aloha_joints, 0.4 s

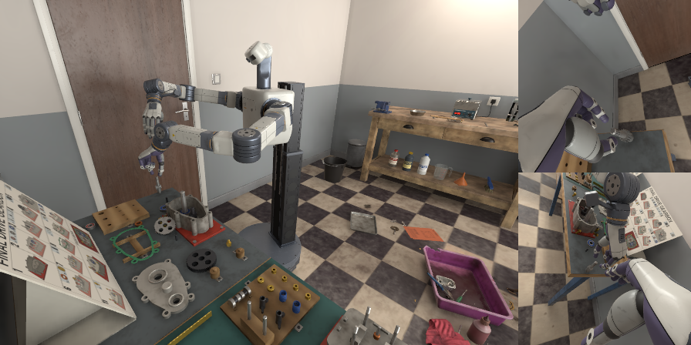R joints 97 33 -83 88 107 -66 -20, 568 -42 1073, 0 -1 -100, 27 96 -1, 96, tips 15 -12 123, 21 106 124, 4 106 125, -13 107 122, -28 104 102. L joints 80 44 -80 93 80 -56 4, 616 131 950, 1 0 -100, -70 72 -1, 14, tips 15 -27 124, 15 -67 126, 6 -44 74, -10 -40 66, -21 -40 59. Torso joints 668. Base. Camera 621 1167 1379, -39 -82 -41, -91 42 1
[1.391, 0.760, -1.389, 1.627, 1.401, -0.980, 0.063, 0.14, 0.015, -0.027, 0.124, 0.015, -0.067, 0.126, 0.006, -0.044, 0.074, -0.010, -0.040, 0.066, -0.021, -0.040, 0.059, 1.691, 0.581, -1.452, 1.543, 1.874, -1.150, -0.346, 1.00, 0.015, -0.012, 0.123, 0.021, 0.106, 0.124, 0.004, 0.106, 0.125, -0.013, 0.107, 0.122, -0.028, 0.104, 0.102, 0.668, 0.000, 0.000, 0.000]

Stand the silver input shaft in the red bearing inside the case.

[1.350, 0.758, -1.399, 1.622, 1.371, -0.942, 0.061, 0.14, 0.015, -0.027, 0.124, 0.015, -0.067, 0.126, 0.006, -0.044, 0.075, -0.010, -0.040, 0.066, -0.021, -0.040, 0.059, 1.692, 0.581, -1.452, 1.544, 1.874, -1.150, -0.346, 1.00, 0.015, -0.012, 0.123, 0.021, 0.106, 0.124, 0.004, 0.106, 0.125, -0.013, 0.107, 0.122, -0.028, 0.104, 0.102, 0.668, 0.000, 0.000, 0.000]
